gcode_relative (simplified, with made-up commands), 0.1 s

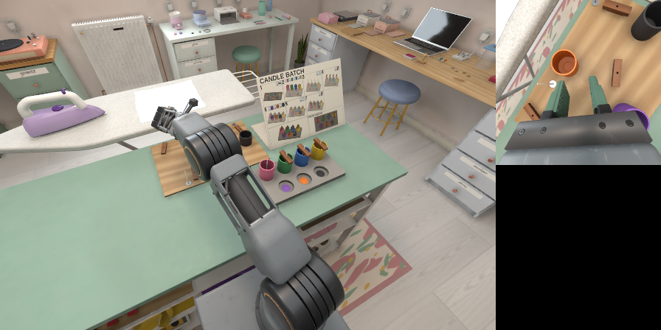R 730 19 104, 41 -49 -77, -75 -66 2, 35. Base. Head -26 48. Camera 11 132 687, 60 -29 -74, -44 -90 0

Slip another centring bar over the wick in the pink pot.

G91 G1 X12.4 Y20.8 Z-2.4 A-0.3 B-0.7 C6.2 S35.5
